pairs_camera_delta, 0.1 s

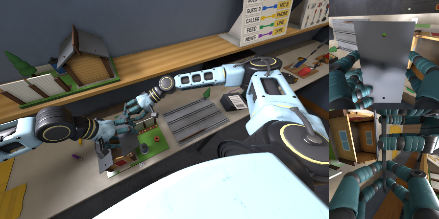R -160 30 483, -79 59 16, -42 -35 -84, 0, tips 19 -7 130, 19 8 130, -19 8 131, -19 -7 131. L -157 105 446, 46 32 83, -76 62 19, 79, tips 18 48 131, 19 -48 132, -19 -48 131, -19 48 131. Base. Head -26 54. Camera 1412, 0 -58 -81

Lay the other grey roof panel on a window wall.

R: position x=+0 y=+0 z=+0 grip=+4 thumb thumb_x=+0 thumb_y=-3 thumb_z=+0 index index_x=+0 index_y=+3 index_z=+0 middle middle_x=+0 middle_y=+3 middle_z=+0 ring ring_x=+0 ring_y=-3 ring_z=+0 | L: position x=+0 y=+0 z=+0 rotation rx=+0.1 ry=+0.0 rz=+0.1 grip=-15 thumb thumb_x=+0 thumb_y=-13 thumb_z=+0 index index_x=+0 index_y=+21 index_z=+0 middle middle_x=+0 middle_y=+21 middle_z=-1 ring ring_x=+0 ring_y=-22 ring_z=-1 | base forward=+0 left=+0 turn_left=+0.0
